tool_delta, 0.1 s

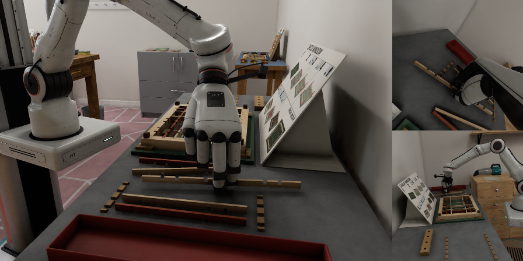R 56 304 547, 0 100 -1, -1 -1 -100, 2, tips 22 56 176, 33 80 178, 9 79 178, -14 61 79, -31 59 72. Camera 314, 0 34 94, 100 0 0

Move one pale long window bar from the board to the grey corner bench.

R500500500500500500501t500500500i500501500m500501500r500500500l501500500
